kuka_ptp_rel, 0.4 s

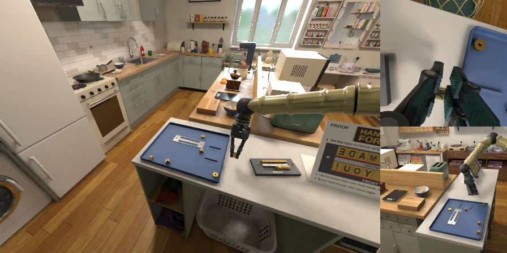R joints 121 46 48 107 -53 -75 -114, 648 -225 978, -33 14 -93, 38 92 0, 13. Torso joints 643. Base. Camera 138 -1 1508, 81 0 -59, -1 -100 0

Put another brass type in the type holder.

PTP_REL {A1 7.34, A2 12.42, A3 -7.25, A4 3.97, A5 -1.53, A6 5.53, A7 22.28}
GRIP(8.7)
SET_torso({t1 -1.0})
